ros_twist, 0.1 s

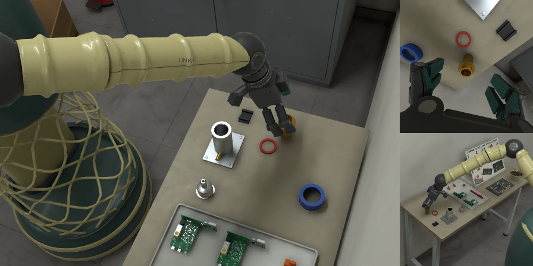R 786 243 108, 30 20 -93, -55 84 0, 97. Camera 1059 -336 1037, -37 39 -84, 83 54 -12

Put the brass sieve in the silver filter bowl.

twist: {linear: {x: 0.020, y: 0.008, z: -0.052}, angular: {x: -0.01, y: -0.03, z: 0.00}}
gripper: {position: 0.057}
